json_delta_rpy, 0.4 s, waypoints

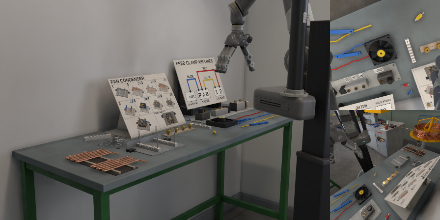R 531 -26 313, 0 0 -100, 0 100 0, 152, tips 0 -92 176, 30 90 178, 0 90 178, -30 90 178. Base. Camera -1069 1122 466, 89 -42 -18, -43 -90 0

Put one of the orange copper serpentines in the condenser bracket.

{"base": {"forward": 11.3, "left": 0.1, "turn_left": 1.1}}
